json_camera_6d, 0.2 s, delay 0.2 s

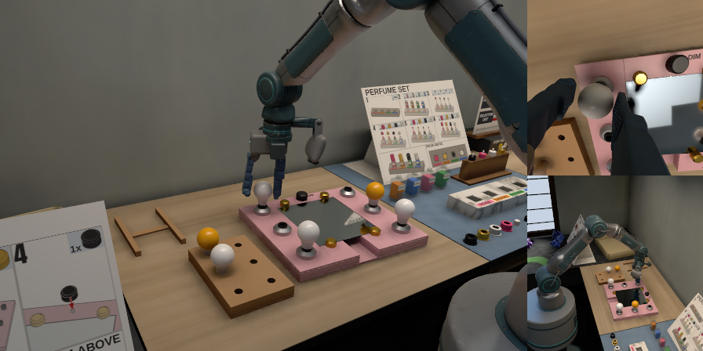R 23 40 1011, -4 92 39, 100 2 7, 54. Base. Camera 514, 4 -92 -39
{"arm": {"position": [0.023, 0.040, 1.011], "rotation": [-0.056, -0.391, 0.919, 0.998, 0.018, 0.068], "gripper": 0.054}, "base": [0.000, 0.000, 0.000]}

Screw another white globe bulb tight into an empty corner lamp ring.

{"arm": {"position": [0.019, 0.037, 1.017], "rotation": [-0.354, -0.375, 0.857, 0.934, -0.103, 0.341], "gripper": 0.034}, "base": [0.000, 0.000, 0.000]}
